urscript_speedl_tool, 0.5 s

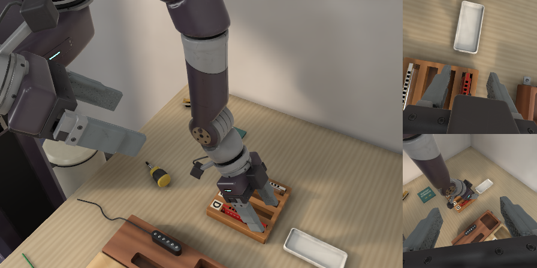R -103 297 328, 73 63 27, 42 -11 -90, 94. L 120 621 401, 47 84 -28, -51 -1 -86, 61. Base. Camera 696, -1 70 71, 100 1 0

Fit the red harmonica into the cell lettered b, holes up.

speedl(in_tool([0.000, 0.000, 0.000, 0.00, 0.00, 0.00]), a=5) # right
rq_move(0) # right
speedl(in_tool([-0.004, -0.002, 0.066, -0.01, -0.01, 0.02]), a=5) # left
rq_move(185) # left
set_base([0.000, 0.000, 0.000])
